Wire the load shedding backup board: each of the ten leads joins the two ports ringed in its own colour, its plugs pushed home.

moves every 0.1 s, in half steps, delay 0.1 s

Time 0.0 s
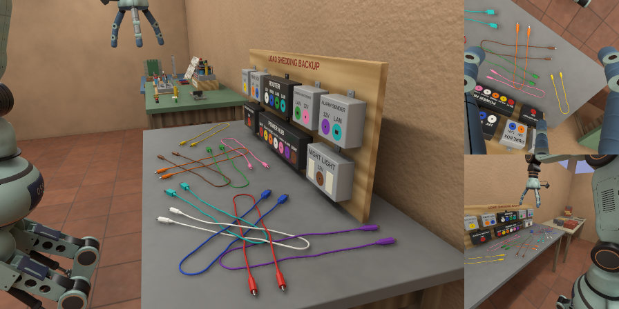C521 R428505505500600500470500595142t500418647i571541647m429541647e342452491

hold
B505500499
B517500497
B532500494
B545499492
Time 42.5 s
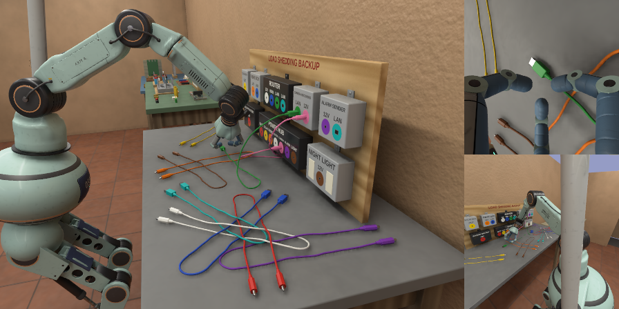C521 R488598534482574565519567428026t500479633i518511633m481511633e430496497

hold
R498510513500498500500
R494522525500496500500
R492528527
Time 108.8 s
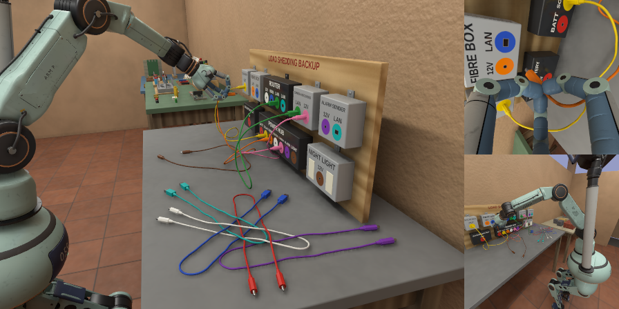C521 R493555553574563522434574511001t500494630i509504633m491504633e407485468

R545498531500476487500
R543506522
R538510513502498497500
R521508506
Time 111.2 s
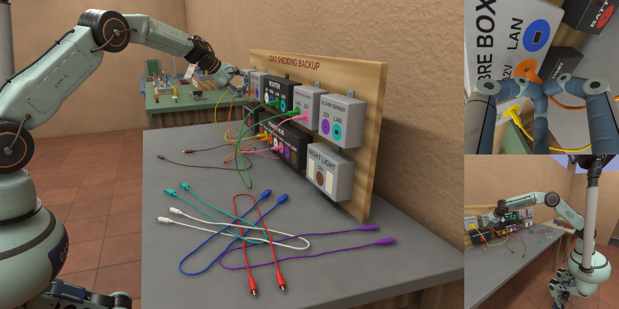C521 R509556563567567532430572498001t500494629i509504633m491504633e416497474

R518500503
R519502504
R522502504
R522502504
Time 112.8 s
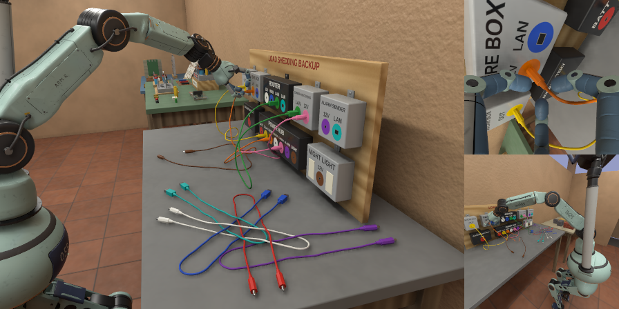C521 R508554562568566532430572498027t500478633i519511632m481511632e415495473

R482456491
R467456491503498500500
R451464489503498500500
R432482481500500500500
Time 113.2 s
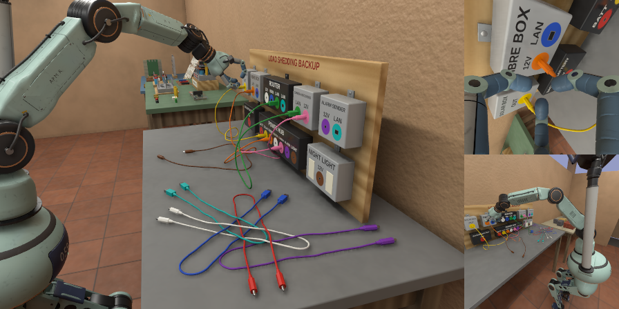C521 R503545561568566533431572498027t500479633i519511633m482511633e411489469

R417502478
R412512477499502502500
R418514479498502503500
R427512481
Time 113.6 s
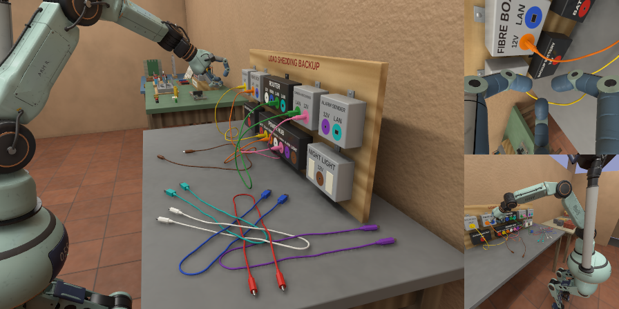C521 R486543556568565533431573499027t500479633i519511633m482511633e403479462

R438510483
R451508486497500500500
R463506490
R479506494
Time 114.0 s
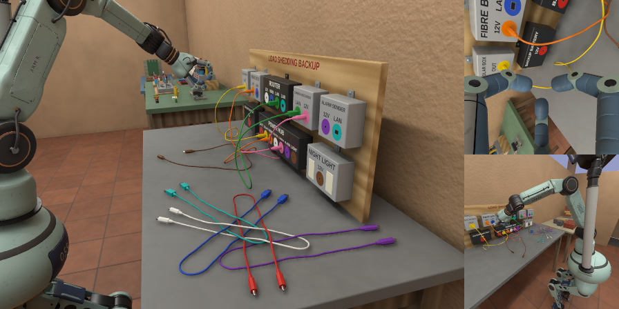C521 R472545553568566532431572498027t500479633i519511633m482511633e397474457

hold
R500500500
hold
hold
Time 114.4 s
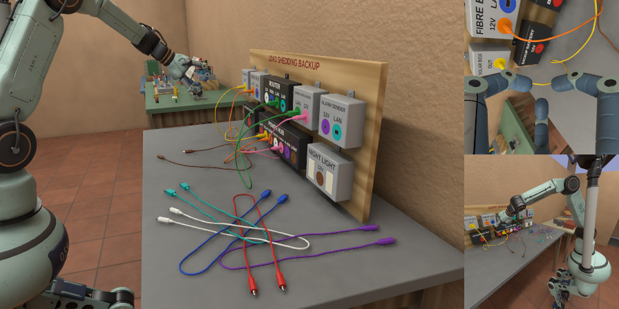C521 R469546552568566531431572498027t500479633i519511633m482511633e396473456

B500504500
B500512500
B499521500
B499527500
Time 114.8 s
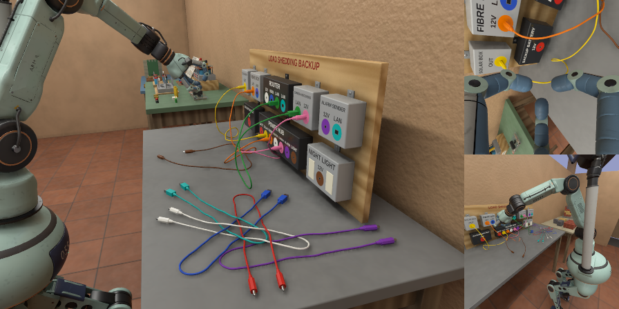C521 R469546555568566532431572498027t500479633i519511633m482511633e396473458

B499529500
B499529500
B499525500
B500519499
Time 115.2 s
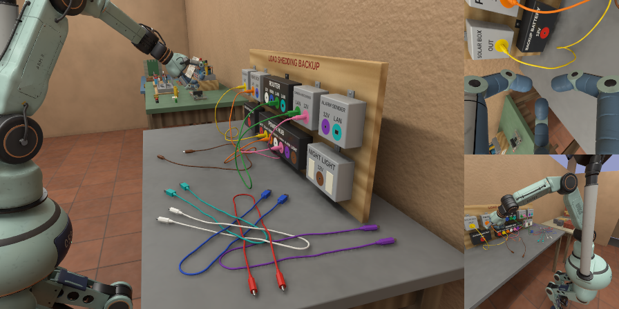C521 R465546567568566531431572498027t500479633i519511633m482511633e392473470

B500511499
hold
hold
hold
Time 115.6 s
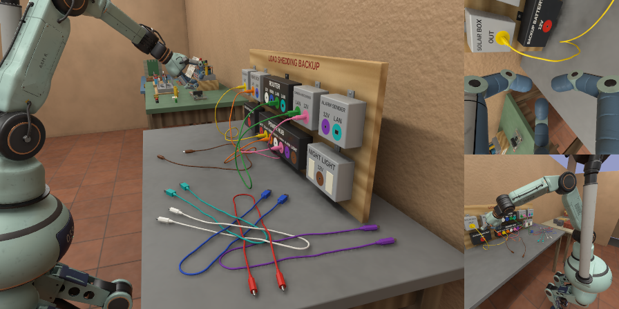C521 R464546571568566531431572498027t500479633i519511633m482511633e390473476

hold
hold
hold
hold
R499510494500508507500
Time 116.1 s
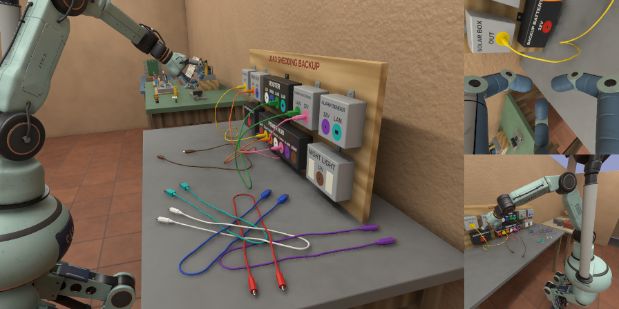C521 R464546571568566531431572498027t500479633i519511633m482511633e391473475

R500520487498516516500
R502530481496524525500
R502536477497528530500
R501542471495532536500
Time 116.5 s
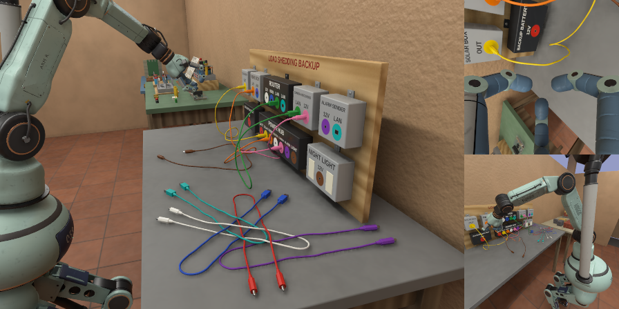C521 R464551567562576521422562507027t500479633i519511633m482511633e393475478

R501544468495536541500
R503546470493538542500
R505546466495538544500
R505548466495538544500
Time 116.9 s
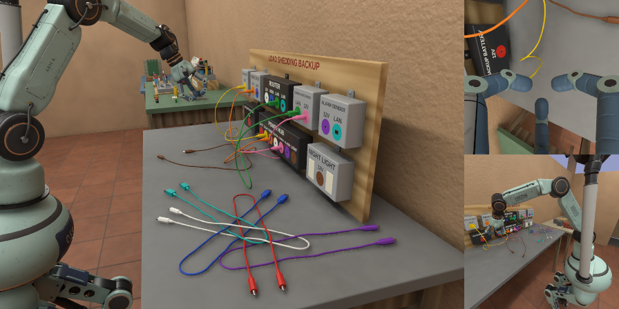C521 R464560561543590506412540526027t500479633i519511633m482511633e397480482

R505548466495536544500
R504548468495534544500
R502550467497534545500
R502550464495534544500
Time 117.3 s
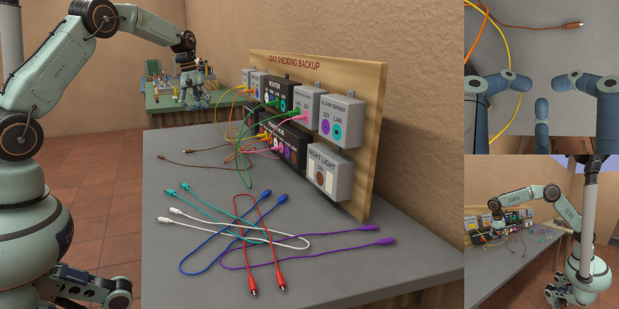C521 R463572552507600495415509552027t500479633i519511633m482511633e409491487

R502550464494536545500
R508548466495536546500
R512546467497534545500
R514542468497532540500
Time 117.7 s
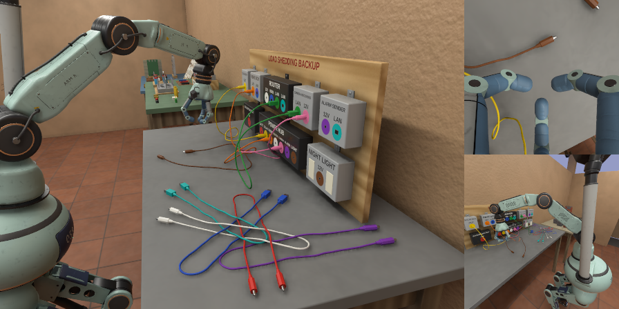C521 R463582545476597494431487571027t500479633i519511633m482511633e419501488

R513540472499530539500
R508542476498524536500
R500544480496516529500
R487542488494508521500
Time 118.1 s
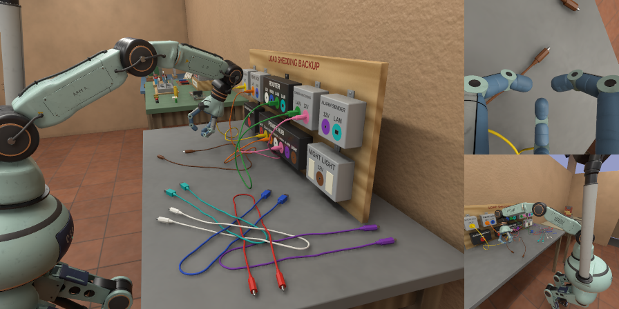C521 R465590539448585501454471584027t500479633i519511633m482511633e430516487

R478536496495502514500
R484522498
hold
hold
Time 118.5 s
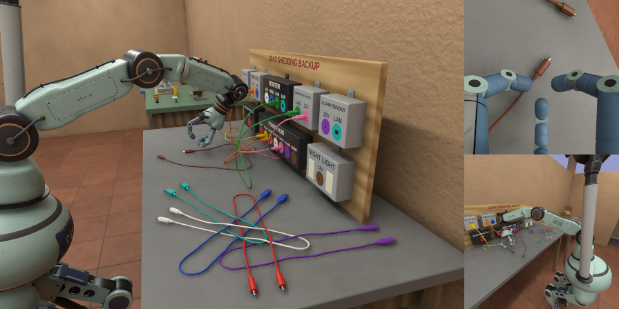C521 R461598538439579500461469587027t500479633i519511633m482511633e433522488

hold
R486512502
R474524501502498501500
R474530501
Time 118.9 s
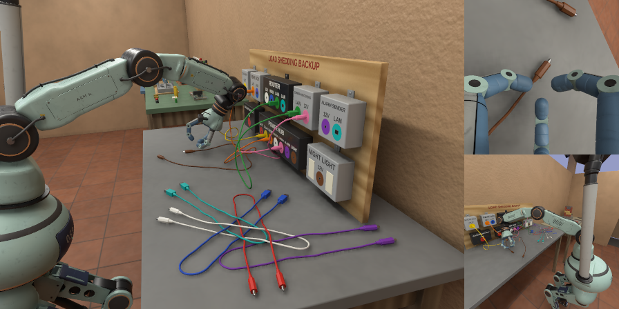C521 R458600538438579500460469586027t500479633i519511633m482511633e432521488

R480530500500500500500
R487524500
R493516500
R497510500
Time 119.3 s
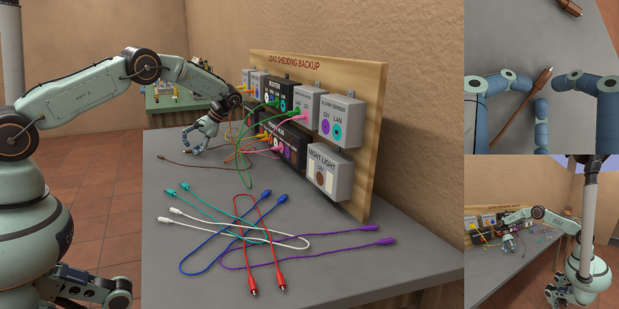C521 R455605538438579500460469586027t500479633i519511633m482511633e432520488

hold
hold
R500504500t500505500i496498500m504497500
R500506500
R499506502i496498500m505497500
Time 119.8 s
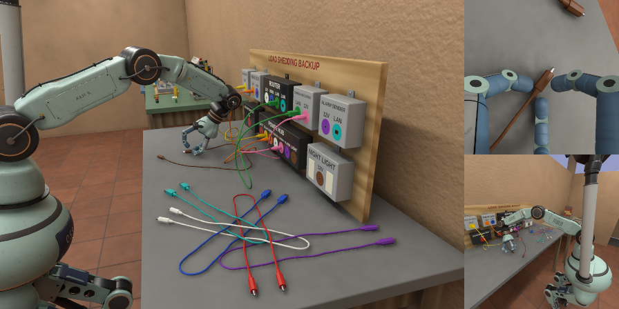C521 R455606538439579500460469587020t500483632i516509633m484509633e431520488

R499506502t500504500i496498500m505498500
Ri496498500m505498500
Rt500503501i496497500m505497500
Rt500504501i496497500m504497500
